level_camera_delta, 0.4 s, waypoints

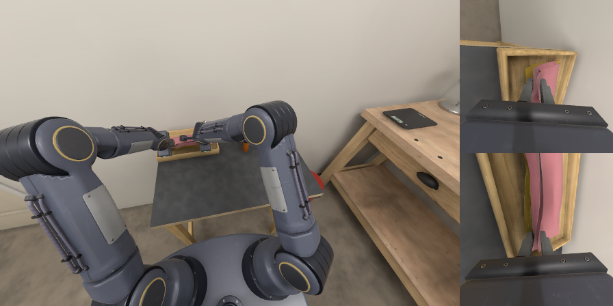R -128 580 555, -11 82 56, -16 -57 80, 16. L -305 579 523, -11 82 56, -16 -57 80, 16. Base. Head -10 50. Camera 618, 0 77 64, 100 0 0

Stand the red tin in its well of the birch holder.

R515455466499503502500 L506454460498500500501 B500500500 E501500
